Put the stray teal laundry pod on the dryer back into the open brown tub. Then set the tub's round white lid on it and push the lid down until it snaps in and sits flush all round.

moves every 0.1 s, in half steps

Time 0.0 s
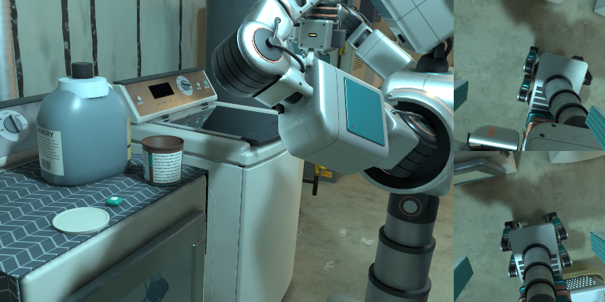C518 R549552569500600500548500588144e601513631 L553552492500600500548500588144e513522427

L500500500500500500460
L487506503500498500460
L466514505501498503460
L439524510501496503460
L413534512503494504460
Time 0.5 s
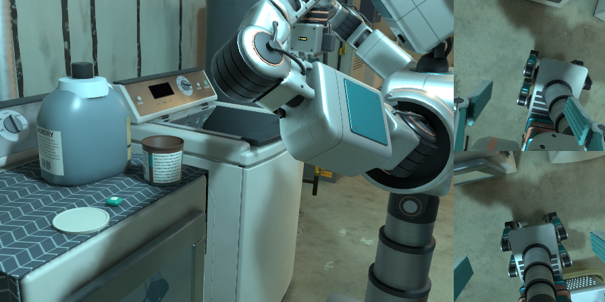C518 R549552569500600500548500588144e601513631 L546555493499600500547500588091e513524425

L396542515502492505463
L386546517502492505500
L383548519502494505500
L383548519501494507500
L381548518503492508500
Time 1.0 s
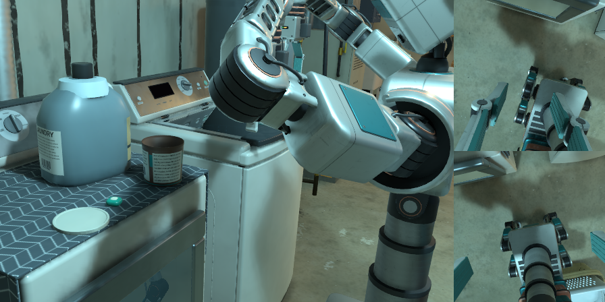C518 R549552569500600500548500588144e601513631 L521565497497600501542500591058e512531419

L381548518503492508500
L381548518503492508500
L381548518503494508500
L382548521503492508500
L382546521503492508500
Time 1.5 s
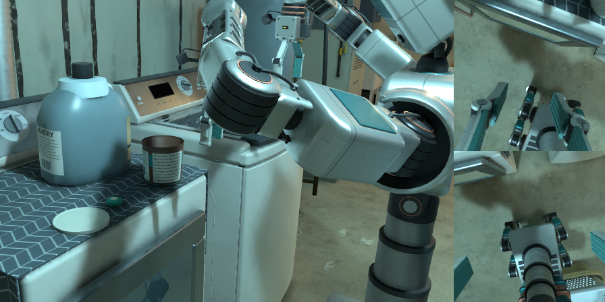C518 R549552569500600500548500588144e601513631 L495576501493600502536500593058e510536420

L382546521503492508500
L383548519503494508500e481530524
L381548518503494508500
L383548519504492506500
L382550521504492506500
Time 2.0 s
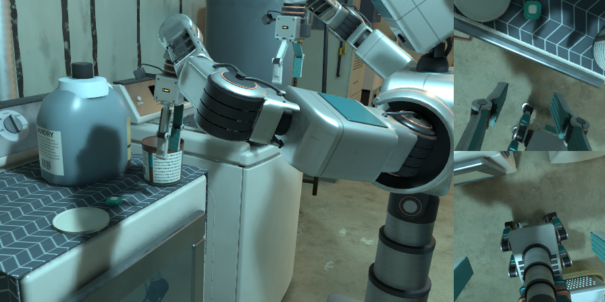C518 R549552569500600500548500588144e601513631 L469587506489599503531500595058e506541426

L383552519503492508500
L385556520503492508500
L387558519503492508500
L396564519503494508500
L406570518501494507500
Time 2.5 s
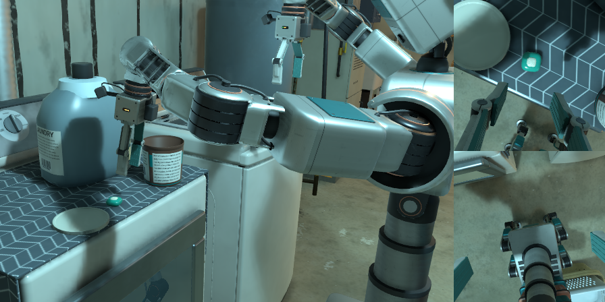C518 R549552569500600500548500588144e601513631 L444600510485599504525500597058e502547438

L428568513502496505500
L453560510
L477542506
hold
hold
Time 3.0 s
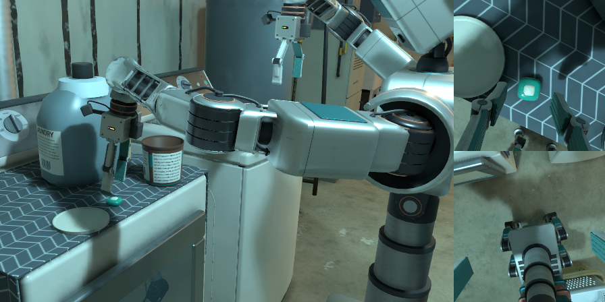C518 R549552569500600500548500588144e601513631 L436610511484599504524500597058e500553444

hold
hold
hold
L512500511500488500500
L525500522500478500500
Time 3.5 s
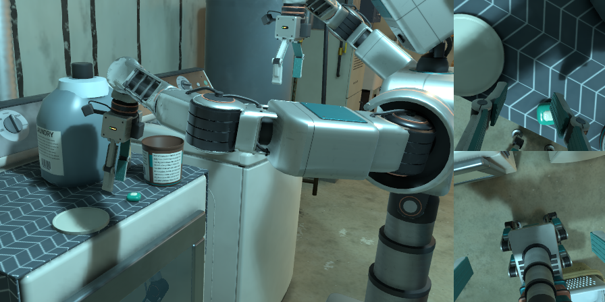C518 R549552569500600500548500588144e601513631 L438610512483599504520500598058e500553443

L541500534500470500500e496506512
L547500539500466500500e497506514
L545502536500466500500e499508520
L535500529500468500500
L521500517500478500500
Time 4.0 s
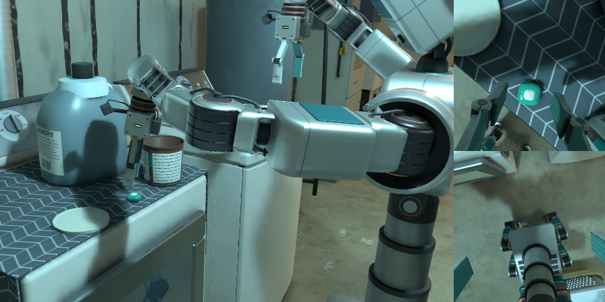C518 R549552569500600500548500588144e601513630 L446610519482598499496500600058e500554447

hold
hold
hold
hold
L500516500
L500536500
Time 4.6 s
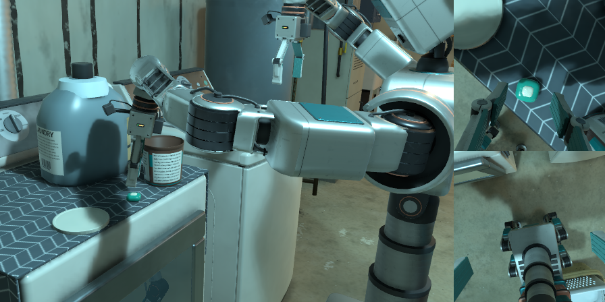C518 R549552569500600500548500588144e601513631 L447610520482598499493500600058e499554448

L502554501
L502558501
L502550501
L503536499
L500518500
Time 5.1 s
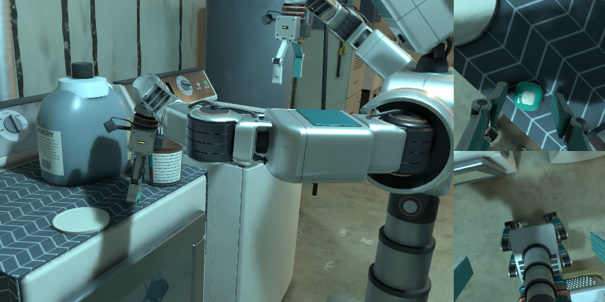C518 R549552569500600500548500588144e601513631 L447621520483598499493500600058e499560447

hold
L500502500
L500502500500500500470
hold
hold
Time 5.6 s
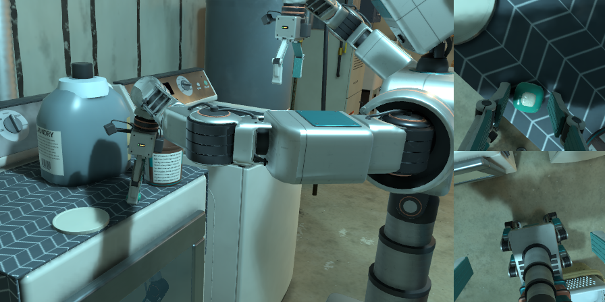C518 R549552569500600500548500588144e601513631 L447622520483598499493500600040e499561447

hold
hold
hold
hold
hold
L500478500
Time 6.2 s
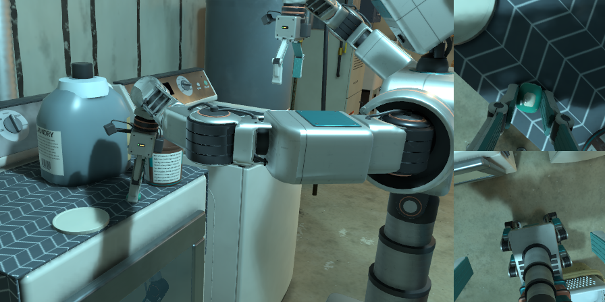C518 R549552569500600500548500588144e601513631 L447622520483598499493500600030e499561447

L501452503
L505420512500502500500
L510402521
L513390531500504500500
L517388542
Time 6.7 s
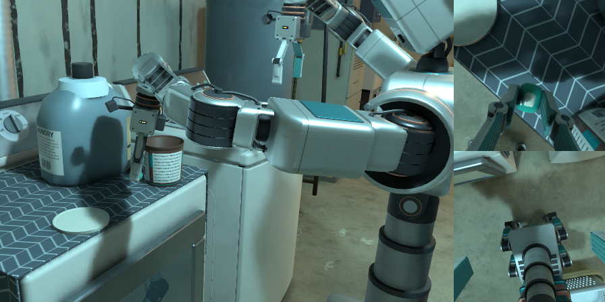C518 R549552569500600500548500588144e601513631 L449606523482598499494500600030e500551450

L522396558
L529408575498502499500e512448573
L536430592498504499500e513464585
L541450601e516472593
L541472606500504500500
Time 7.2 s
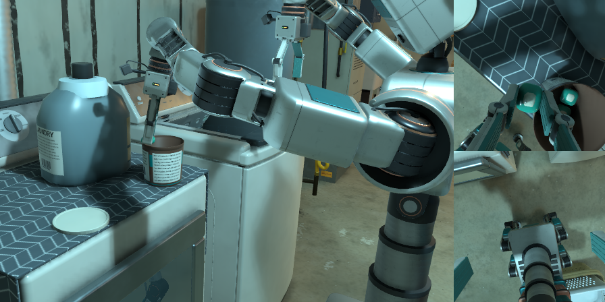C518 R549552569500600500548500588144e601513630 L455587540483599499496500600030e502540466

L539484600
L532494583
L526498560
L514502534502502501500
hold
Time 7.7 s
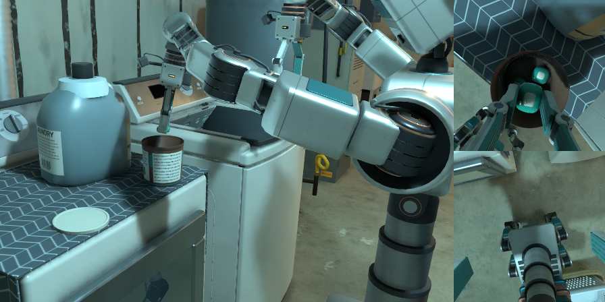C518 R549552570500600500548500588144e601513630 L462585557483599499498500600030e506538481

hold
hold
hold
L498518499
L498538499
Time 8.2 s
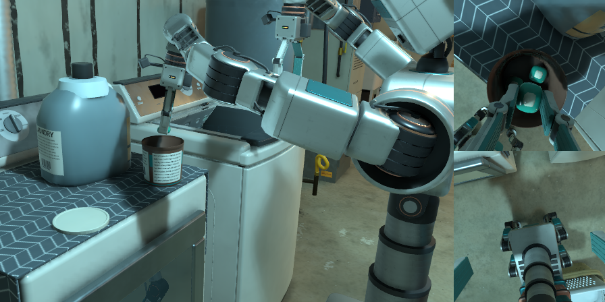C518 R549552569500600500548500588144e601513631 L462587557483598500498500600030e506539481

L498568499
L498586499
L498600499
Re498500499 L498602499e486566488
L498592499e489560490
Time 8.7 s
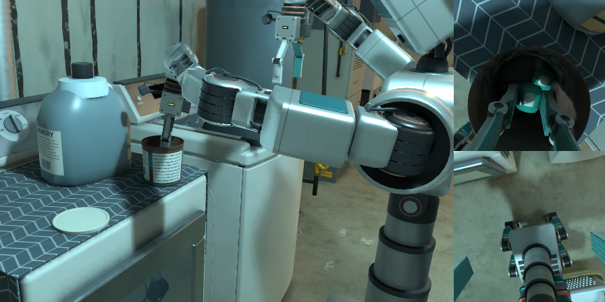C518 R549552569500600500548500588144e601513631 L462607557483599500498500600030e503549479

L500578500e492554494
L500554500
L500536500500500500514
L498518499
hold
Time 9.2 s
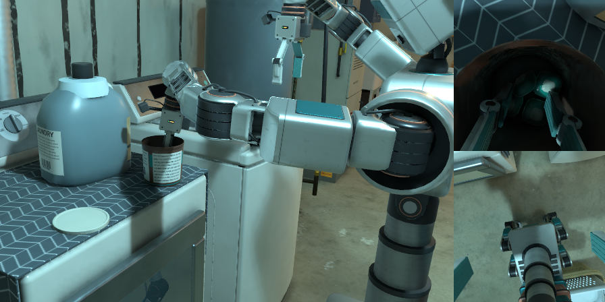C518 R549552569500600500548500588144e601513630 L462617557483599500498500600044e502557478

hold
hold
hold
L500496500
L500476500
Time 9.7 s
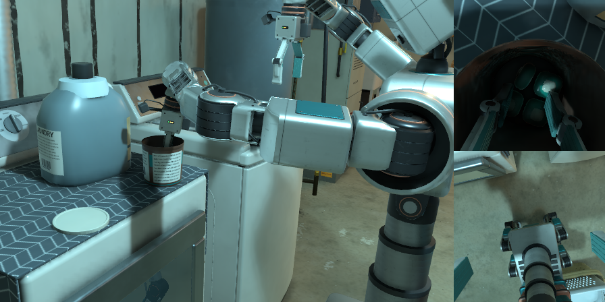C518 R549552569500600500548500588144e601513630 L462616557483599500498500600044e502558478

L500448500
L502414501
L501388498
L498372495
L492372485
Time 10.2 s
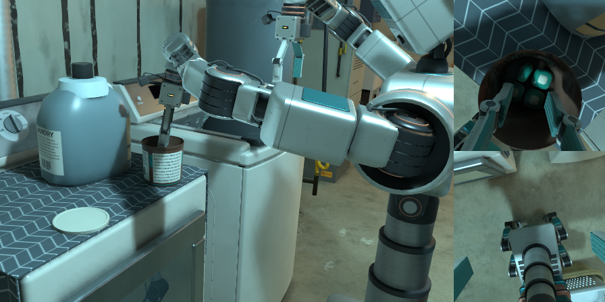C518 R549552569500600500548500588144e601513630 L461595556483598500498500600044e504546479

L479396458
L464428428499502502540e498462450
L450466399499504502540e487490419
L443496386500506504540
L439516382500506504540
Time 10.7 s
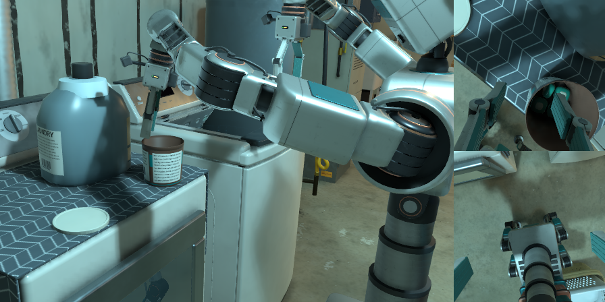C518 R549552569500600500548500588144e601513631 L452584538481598501501499600075e503538467

L440526383500506504540
L442534384498506504540
L443544386499506502540
L444554389499506502523
L447564393500506504500e501544418
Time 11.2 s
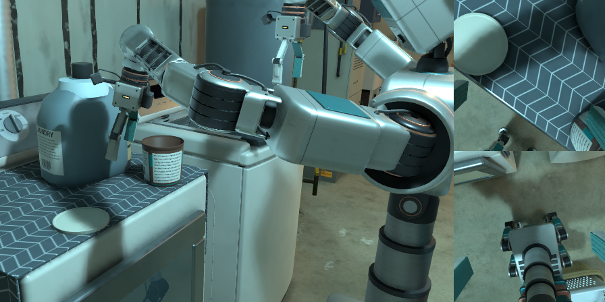C518 R549552569500600500548500588144e601513631 L439593513478598502506500600144e501543446

L448570398e505548424
L451576401500504504500e506550429
L451576406500506504500e507550437
L455572412500506504500
L464560428500504504500
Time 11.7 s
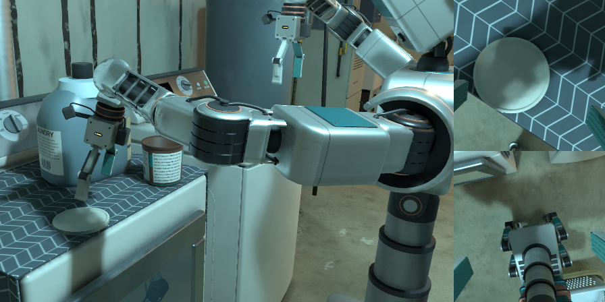C518 R549552569500600500548500588144e601513631 L428609492476597503510500599144e502554431

L475546447500504504500
L486524470
L493510487
hold
hold
hold
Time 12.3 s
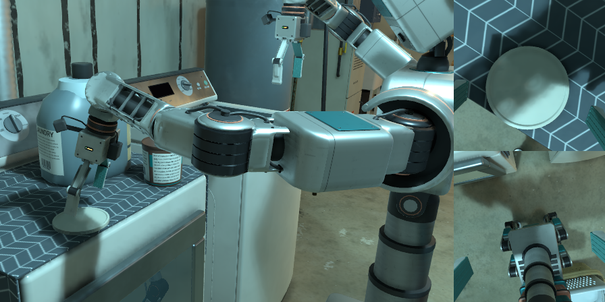C518 R549552569500600500548500588144e601513631 L425614486474597503512500599144e504557426

L496518500
L491536500
L486552502
L486556502
L487548503
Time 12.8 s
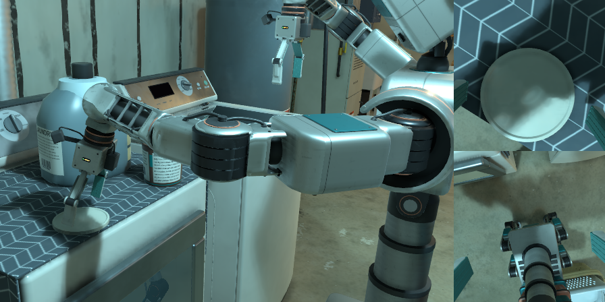C518 R549552569500600500548500588144e601513631 L423621486474597503511500599144e503561428

L493534501
L495518502500500500500
hold
hold
hold
L500500500500500500474
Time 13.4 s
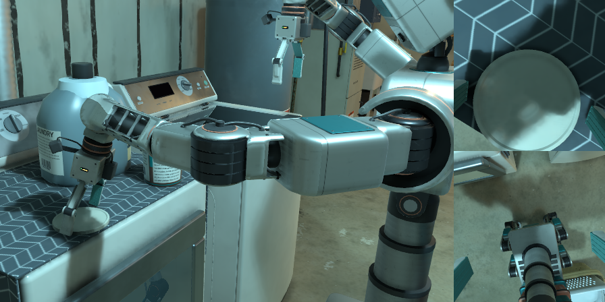C518 R549552569500600500548500588144e601513631 L422626487474597503511500599144e503563429

hold
hold
hold
hold
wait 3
L502478501
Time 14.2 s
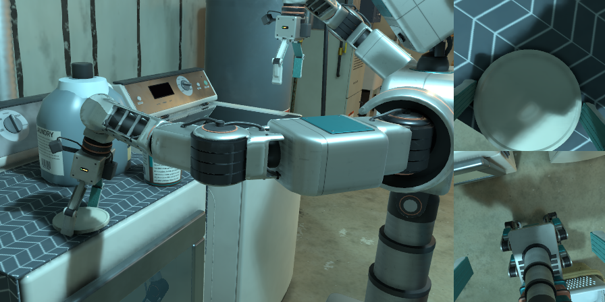C518 R549552569500600500548500588144e601513631 L422626487474597503511500599129e503563429

L505454507
L513424522
L522410540
L531402558
L537404568498502499500
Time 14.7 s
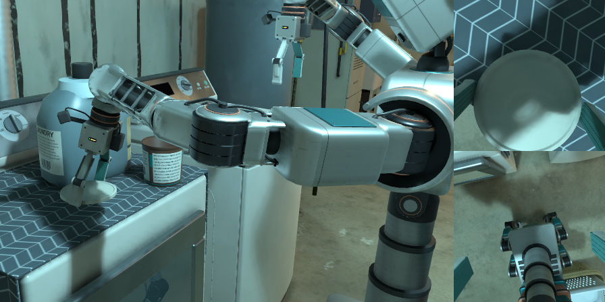C518 R549552569500600500548500588144e601513631 L426608494474597503512500599129e502555431

L540408576500504500500
L543414580500506500500
L548424587500506500500
L551434595500506500500
L554450601500506500500
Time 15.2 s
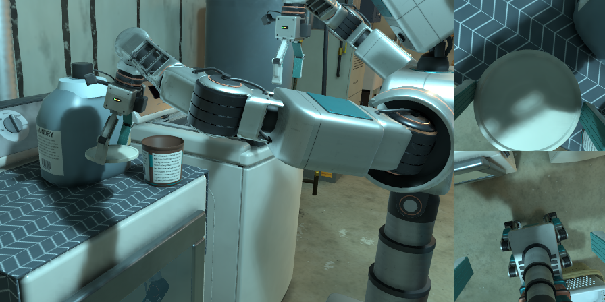C518 R549552569500600500548500588144e601513631 L437591513474596504515500599129e502545441

L557464605501506498500e496478570
L560480608501506498500e496488574
L559490610500506500500e498496575
L560498613500506500500
L560504611500506500500
